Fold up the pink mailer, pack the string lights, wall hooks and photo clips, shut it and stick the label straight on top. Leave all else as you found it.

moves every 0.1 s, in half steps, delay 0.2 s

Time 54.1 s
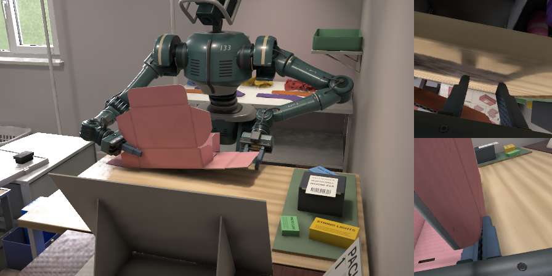C520 R445636581589527463462500408002e406622676 L537648576468556424592500462039e624593628

hold
L488478496498498526520
L475456495497496550500
R502504499499500503500 L466456503498494563500
R506506498502500506500 L457466511499494568500e502518513
R509506496503500508500 L453476516501490567500e492534505
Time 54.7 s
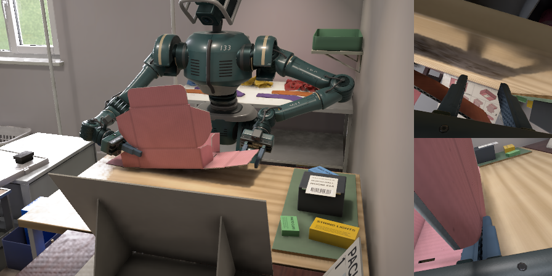C520 R444636581589527463461500408002e405622676 L535644575461549422592515463050e626592630

R509508499502500511500 L456480517502486565500e483548504
R508510497502500513500 L458482516502484565500e476558504
R506512498503500515500 L458482516503482563500
R505508497504502514500 L456486517504482557500
R503506498503502512500 L454492518505484552500
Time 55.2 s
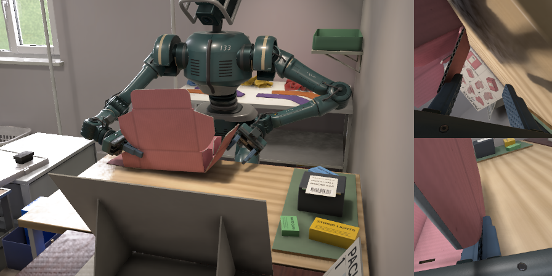C520 R446637580587534465462501407002e405621675 L523637579447519417567569473059e622605633

R503502498 L453496516507486543500
L454500511506486534500
R502502499499500503500 L460500493502492518500e453538490
L463504476498498501500
L469504463496502491500
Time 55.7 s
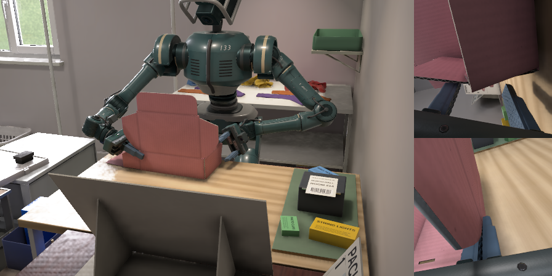C520 R446638580585540465462501408002e404620674 L513636582455504411539591484059e611620634

L471508459497502485500
L471510457497502485500
L477508458497502485500
L486508471
L494506487500500493500
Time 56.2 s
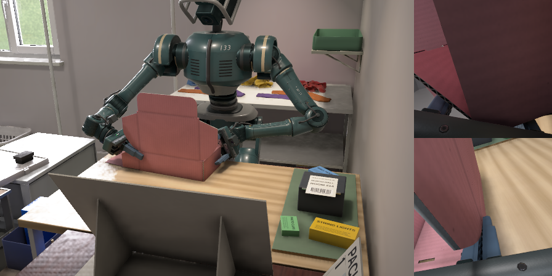C520 R446638580584541464461500408002e404619674 L505636574456502410542589482060e603623630

hold
hold
L491508497495504477495e496488483
L484508498487506458500e492482474
L480508499486508449500
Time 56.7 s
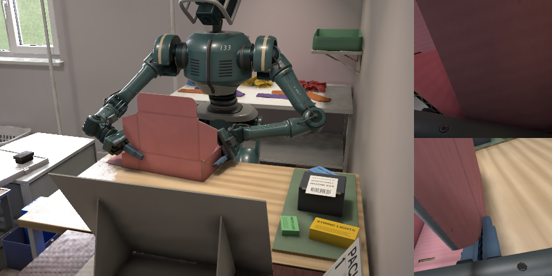C520 R446638580584541463460500408002e404620675 L503636571456503410546586480060e601622627

L483508499489510450500
L484506501491510451500
L485506503493510452500
L489508505497512452500e495472470
L492510505503512453500e495466467
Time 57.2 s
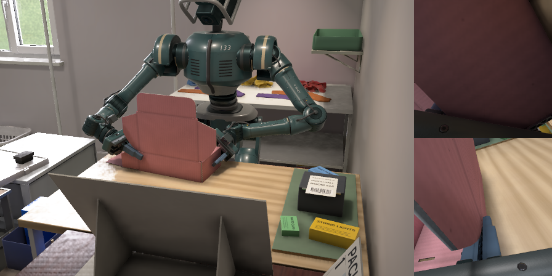C520 R445638579583541463459500409002e404620675 L500637571453512413575558468055e600618622

R512498504 L492512505509512456500
L494512506515514457500
L496514508520514458500
L497516507526512459500
L497518507526510459500
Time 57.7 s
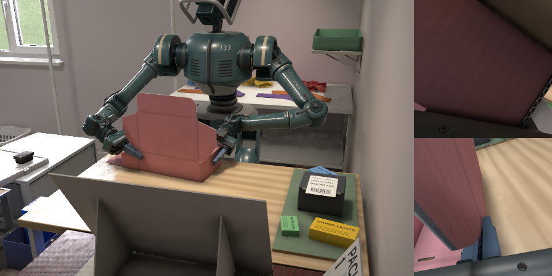C520 R445638580583541463459500409002e404620675 L499639573453531417587531462055e599612616

L501522509526508459500
L502522511526508456500
L504520509526506459500e464466466
L503514508517504475500
hold
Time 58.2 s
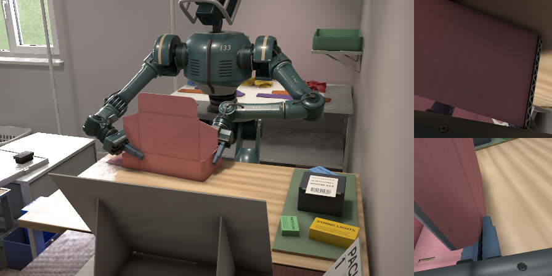C520 R446638580584541463460500408002e404620675 L499642574465562430591507460055e593603608

hold
hold
L509508496505502497490
L516510492509500492490
L520510487509500492460
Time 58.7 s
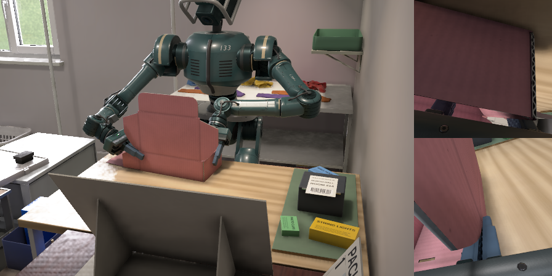C520 R446638580584541464460500408002e404620675 L499643575471570435591500459055e590600605

L518508488509500492460
L521510488509498492490
L518508488509498492490
L513506491506500494469
hold
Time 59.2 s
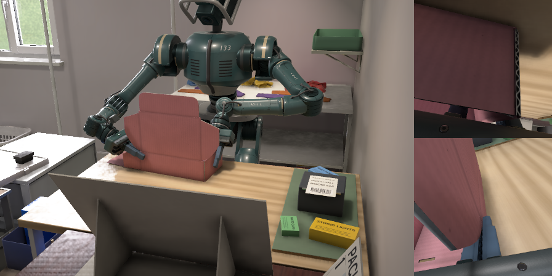C520 R447638580584541464461500408002e404620675 L503646573476578442591498459031e591598605

hold
L511506495498498494500
L509506496
hold
hold
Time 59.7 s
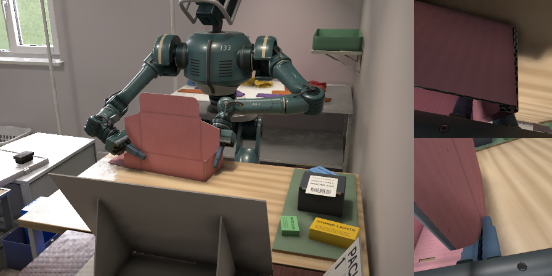C520 R447638580584540464460500408002e404620675 L504646572474579444591500459022e593598605

hold
hold
hold
L511506495
L513506494
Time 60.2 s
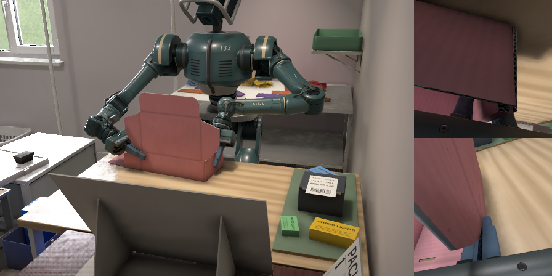C520 R447638580584540464460500408002e404620675 L504646572474579444591500459021e593598605

hold
hold
hold
hold
L517506493
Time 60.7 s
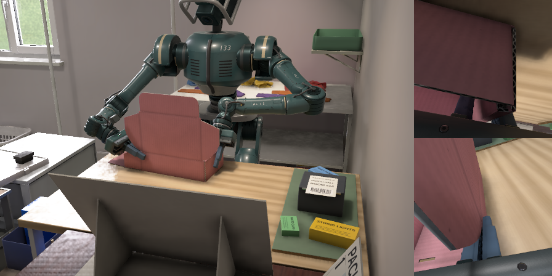C520 R447638580584540464460500408002e404620675 L504645572474579444591501459020e593598605

L522506490
hold
hold
hold
L521508491
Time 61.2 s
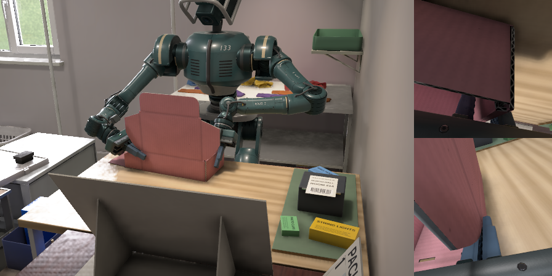C520 R448638580584540464460500408002e404620675 L505645572473579445591502458018e594597606

L524508489
hold
hold
hold
L513512494494496487508
L505514497
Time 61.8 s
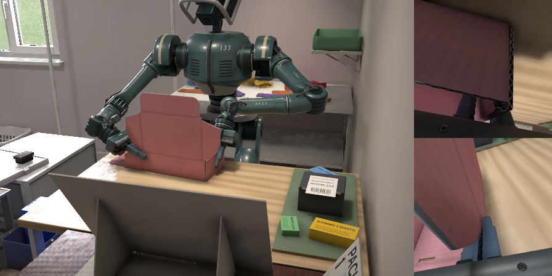C520 R448638580584540464460500408002e404620674 L505645572473579445591502458017e595597606

L505520497
L506526498500498493500
L508534497500498493506
L508540497
L508546497e493510500
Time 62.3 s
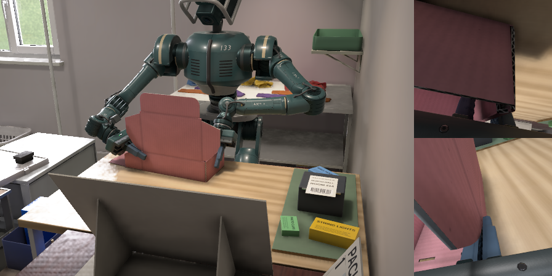C520 R448638580584541464460500408002e404620674 L505646572475578443591499459018e594598606

L509552499e491510501
L509550499
hold
hold
L507540500504498492490
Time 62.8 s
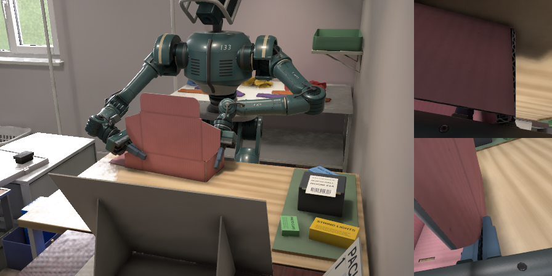C520 R448638580584541464460500408002e405620674 L505646571474577441591499459019e594598606

L504532499
L503524501503498491500
L501516502
L501508502
L499502503
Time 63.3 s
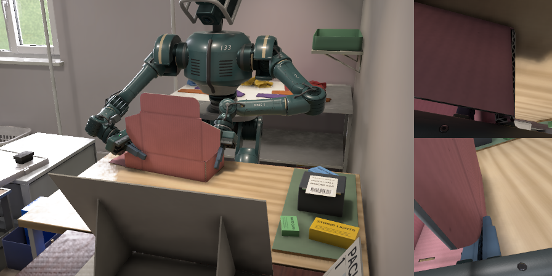C520 R448638580584541464460500408002e404620675 L505646571474577442591500459017e594598606

L500500500
hold
hold
hold
hold
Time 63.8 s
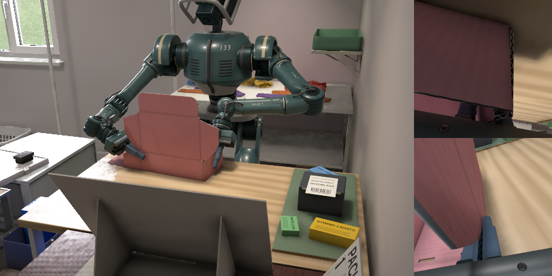C520 R447638580584540464460500408002e404620675 L504646572475578443591499459015e592598605

hold
L508504497
L509502496
hold
hold
L508504497498500494490
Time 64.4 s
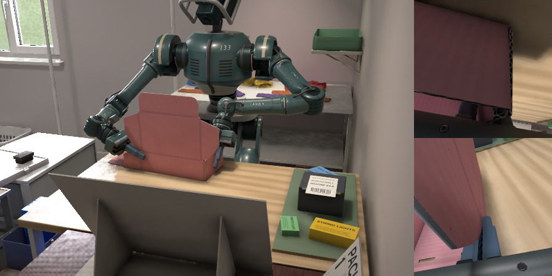C520 R447638580584540464460500408002e404620675 L505646572476579443591499459013e593598605

hold
hold
hold
hold
L503504498499500496506
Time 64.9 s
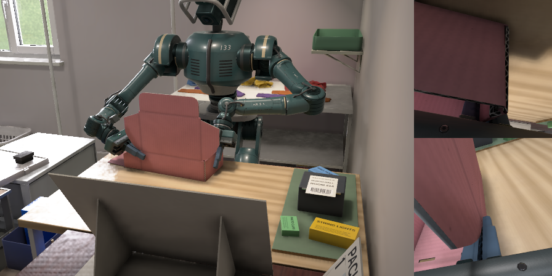C520 R447638580584540464461500408002e404620675 L505646571476579443591498459008e593597605

L504508499
L503514501
L502518499
L502524499
L502528499
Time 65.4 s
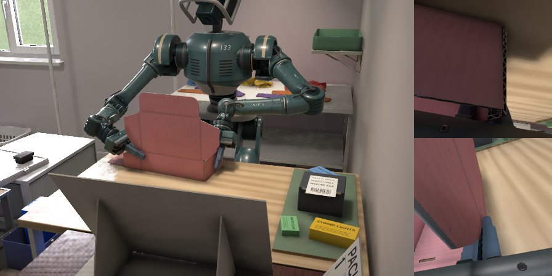C520 R447638580584540464460500408002e404620675 L506647571477579443591497459014e593598605

L502534499
L502538499
hold
hold
hold
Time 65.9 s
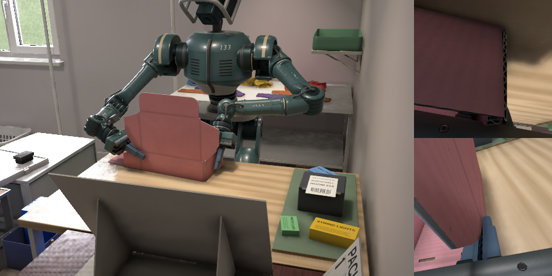C520 R447638580584541464460500408002e404620675 L505648571477580445591497459014e592598605

L503534498
hold
L502530499494498502485
L497516502493500504500
L492500503496500508500
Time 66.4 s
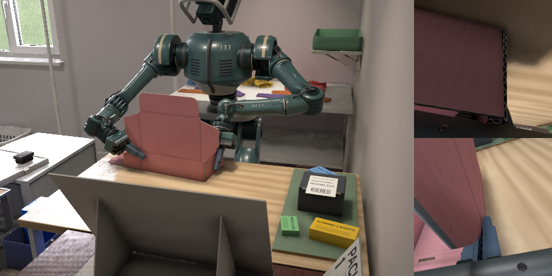C520 R447638580584540464460500408002e404620675 L505648572478581446591497459011e592598605

L492498503e503500501
L492496503
hold
hold
hold
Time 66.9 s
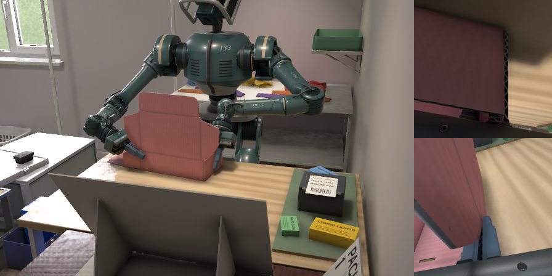C520 R447638580584540464461500408002e404620675 L505648572477580445591499459009e592598605

R500504500500498500538
hold
hold
hold
R500500500
hold
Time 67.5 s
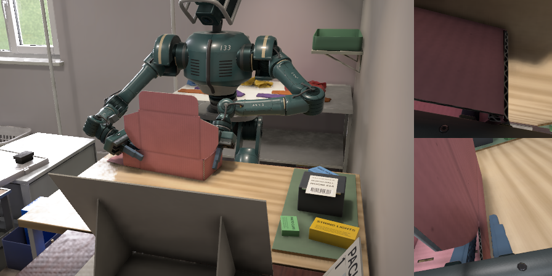C520 R447638580584540464461500408025e404620674 L504647572475579444591499459009e593598605

hold
hold
R487494506
R465484516500502500500
R449476524501504502500
R445474526501504502500
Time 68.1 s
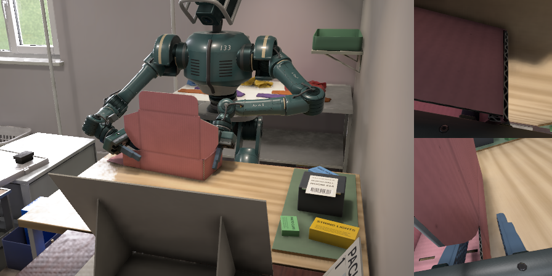C520 R445637581584540465461499408040e404620675 L504647572475579445591499459009e593598605

R443472526e479488526
R441472527502502499500 L500500500499500498500
R447474532501502502500
R460478541503500508500
R488484558509498518500
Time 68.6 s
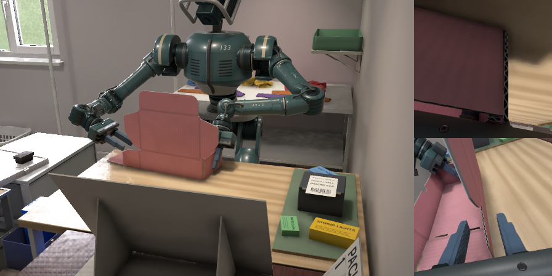C520 R430630588583541462458500409040e397616682 L504647572476579444591499458009e593598605

R520490578516500532500
R543496594519500540500 L500502500
R551498600516500539500 L500504500
R549502597515498533500 L500506500
R552506597513498527500
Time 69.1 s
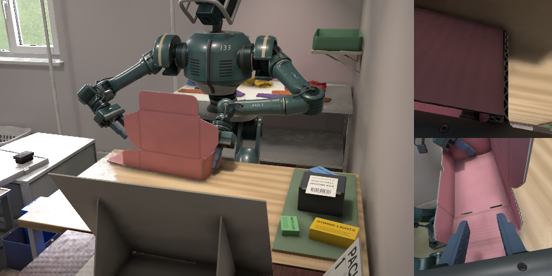C520 R432627607570564468458500409040e388608696 L504647572476579444591499458009e592598605

R554512596512498521500
R554514596509500518500
R552526590506500513500
R548546581
R537546560503498501500
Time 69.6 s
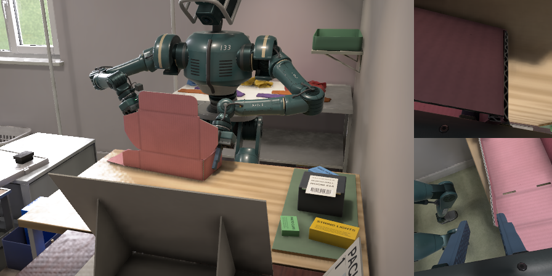C520 R448630634553581475458500409040e382595713 L504647572476580445591499458009e592598605

R519524528
hold
R500500500500500500500
hold
hold
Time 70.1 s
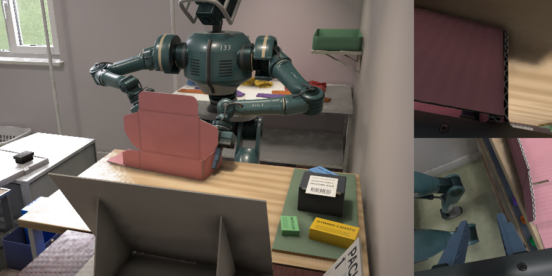C520 R453636642553582477459500409040e382593717 L504648572476580445591499458009e592598605

R499520469498500501536
R498536442498502504500
R491528432498502504500
R485508433497502502500
R495498434494500502500
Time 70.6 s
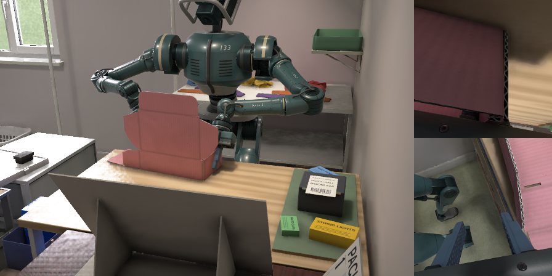C520 R452641633551582475458499409061e385603710 L504648572476580445591499458009e592598605

R510498431495500503500
R530498440495500503500
R545498451492500503500
R559502466492500503500
R563504483495500503500
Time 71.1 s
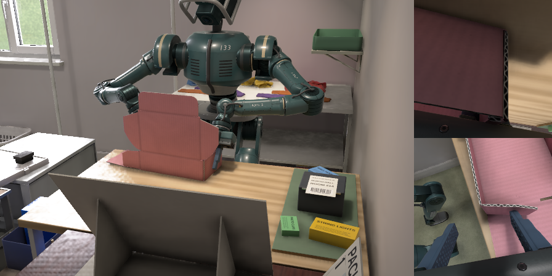C520 R455641618550582472458494409076e389610698 L504648572477580445591499459009e592598605

R542502494
R516500499
hold
R500500500499500498500
hold
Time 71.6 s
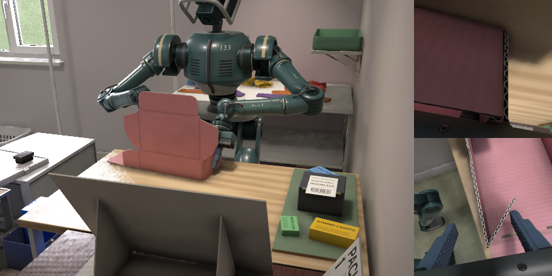C520 R465641614548582469458491410076e395616689 L504647572476580445591499459009e592598605

hold
R503500498500500500460
R508500495500500500460
R510498493500500500460
R509498492500500500460
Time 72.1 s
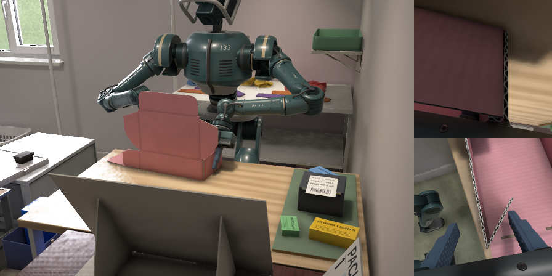C520 R465641614548582469458491410066e395616689 L504647572476580445591499458009e592598605

R509498492500500500460
R508498495500500500463
R505500497
hold
hold
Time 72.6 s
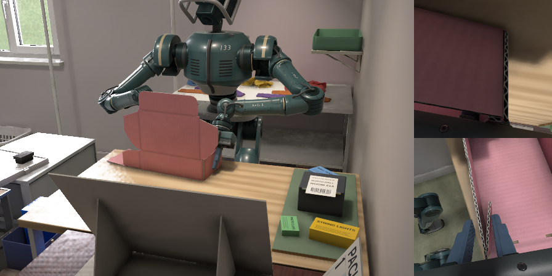C520 R467640612548582469458491410021e396617686 L504647572476580445591499458009e592598605

hold
hold
R501500502500498500504
hold
hold
hold
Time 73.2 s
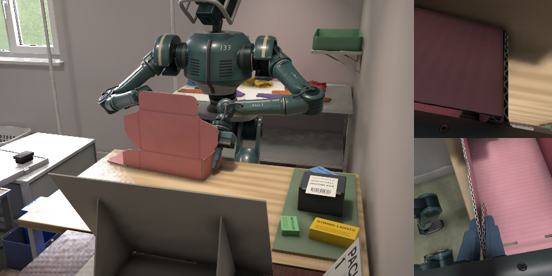C520 R467640612548582468457490410009e397617686 L504647572476580445591499458009e592598605

R495490503
R486470512
R475456516
R469450515502500499500
R456460502502500496500
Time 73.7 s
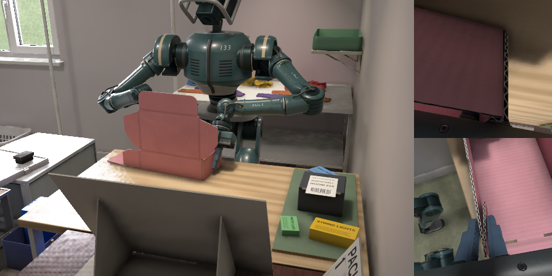C520 R465637614548582469458490410013e394615687 L504647572475580445591499458009e592598605

R434480483503500491500
R413492466504500488500
R403496458503500486500
R403500454500500486500
R408506451500500486500
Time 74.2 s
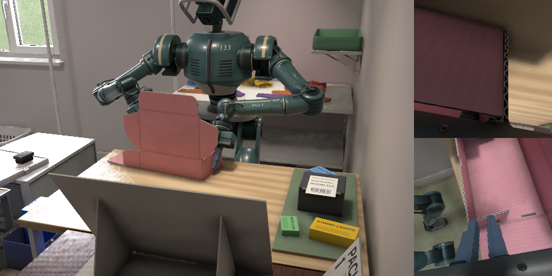C520 R452630612553580470458494410013e389609692 L504648572476580445591499458009e592598605

R413514444498500487500
R421522435496500486500
R439530432494500487500
R463530433495500489500
R495530441497500495500
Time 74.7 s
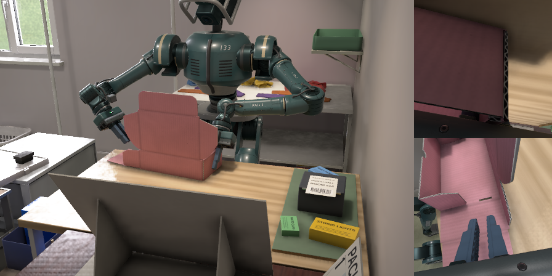C520 R426633597564570470458499409013e391609686 L504648572476580445591499458009e592598605

R523526451497502499500
R536518479493502504500
R537510516487500506500
R545506540481500508500e490524562
R555506543479500509500
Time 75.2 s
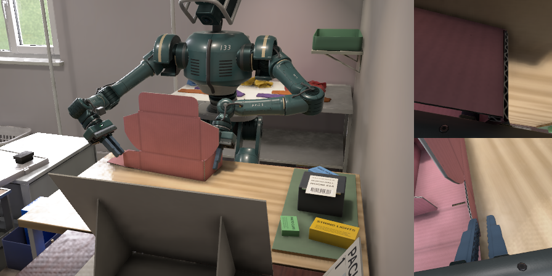C520 R425638586566567467457497410013e395611678 L505648572478581446592498460009e592598605

R561506534478500510500
R565508522479500509500
R570512512481500510500
R573518502481500510500
R570522490479500512500
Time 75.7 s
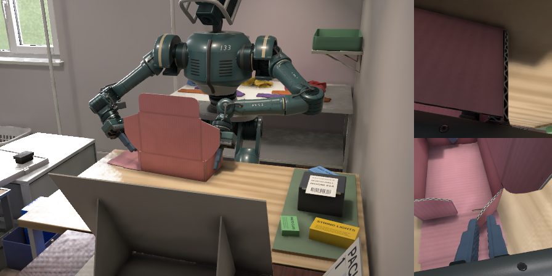C520 R438637595561565455458478412013e393615693 L505648572478581446592498461009e592598605

R556522475477500513500
R543506460470500513500
R529504445465500516500
R516502449468500514500
R506500472483500507500
